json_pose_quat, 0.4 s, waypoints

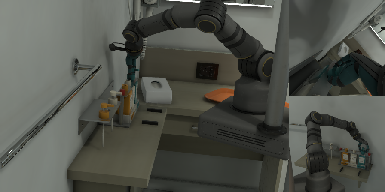R 533 62 144, 0 0 -100, 48 -88 0, 25, tips 13 20 104, 17 57 105, 3 57 105. Base. Camera -360 1397 571, 50 -81 -30, -84 -54 5
{"arm": {"position": [0.533, 0.062, 0.144], "rotation": [0.002, -0.969, -0.248, -0.002], "gripper": 0.025, "thumb": [0.013, 0.020, 0.104], "index": [0.017, 0.057, 0.105], "middle": [0.003, 0.057, 0.105]}, "base": [0.000, 0.000, 0.000]}

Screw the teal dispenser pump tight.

{"arm": {"position": [0.533, 0.062, 0.145], "rotation": [-0.004, -0.972, -0.237, 0.000], "gripper": 0.010, "thumb": [0.013, 0.028, 0.103], "index": [0.017, 0.050, 0.104], "middle": [0.004, 0.054, 0.104]}}
